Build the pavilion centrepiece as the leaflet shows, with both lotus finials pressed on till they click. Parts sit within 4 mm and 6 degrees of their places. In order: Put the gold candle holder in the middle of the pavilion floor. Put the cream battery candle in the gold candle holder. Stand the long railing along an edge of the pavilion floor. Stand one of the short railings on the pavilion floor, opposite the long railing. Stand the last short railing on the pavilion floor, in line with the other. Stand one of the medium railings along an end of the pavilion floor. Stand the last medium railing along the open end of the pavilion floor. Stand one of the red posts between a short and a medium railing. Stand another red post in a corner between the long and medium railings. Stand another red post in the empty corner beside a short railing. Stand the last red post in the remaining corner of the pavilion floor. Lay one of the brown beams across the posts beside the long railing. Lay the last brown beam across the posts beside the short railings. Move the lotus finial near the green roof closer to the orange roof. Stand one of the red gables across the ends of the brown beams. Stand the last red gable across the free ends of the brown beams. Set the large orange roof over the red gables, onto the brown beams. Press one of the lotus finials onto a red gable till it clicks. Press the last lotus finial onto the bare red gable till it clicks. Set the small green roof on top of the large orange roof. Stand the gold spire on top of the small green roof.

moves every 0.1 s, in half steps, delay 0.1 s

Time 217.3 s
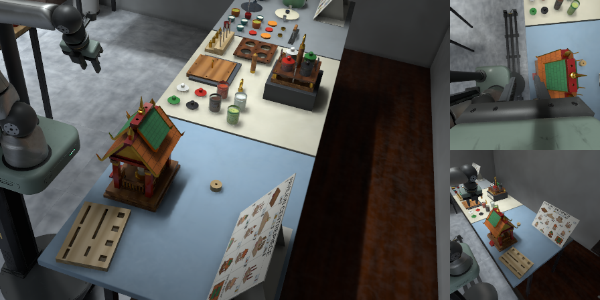C541 R416710572512591540595500470038e320668563

hold
hold
hold
hold
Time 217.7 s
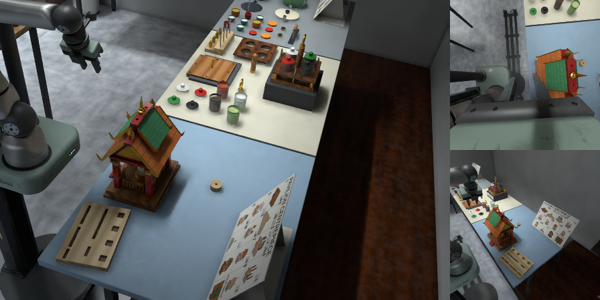C541 R416710572512591540595500470038e321668563

hold
hold
hold
hold
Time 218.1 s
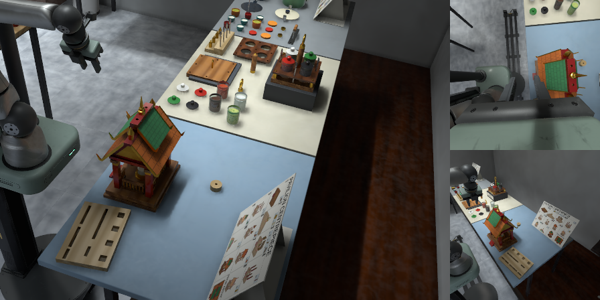C541 R416710572512591540595500470038e321668563

done
